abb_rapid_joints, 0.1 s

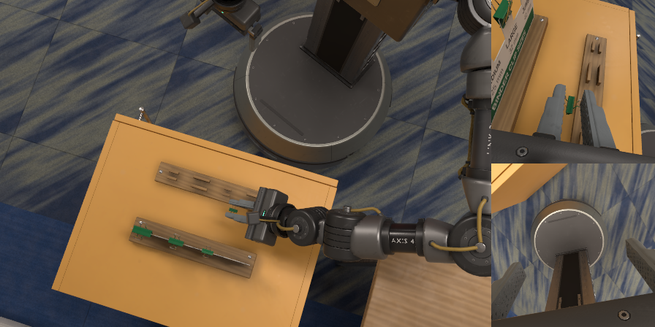R joints 142 -7 -136 144 -21 4 -141, 300 -99 308, 0 0 -100, 0 -100 0, 110. L joints 73 43 -108 98 -15 -2 -111, 560 129 128, 31 -69 -65, -91 -40 0, 18. Torso joints 760. Camera 636 225 1321, -14 -12 -98, -65 76 0
T_ROB_R: MoveAbsJ [142.5,-6.7,-135.8,143.8,-21.0,3.6,-141.0], vmax, fine, tool0;
T_ROB_R: g_MoveTo 110.0;
T_ROB_L: MoveAbsJ [72.7,42.5,-107.7,98.2,-14.5,-1.7,-110.8], vmax, fine, tool0;
T_ROB_L: g_MoveTo 18.2;
Set_torso [759.8];

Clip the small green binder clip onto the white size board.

T_ROB_L: MoveAbsJ [76.9,45.1,-107.1,94.3,-17.8,6.0,-110.4], vmax, fine, tool0;
T_ROB_L: g_MoveTo 16.1;
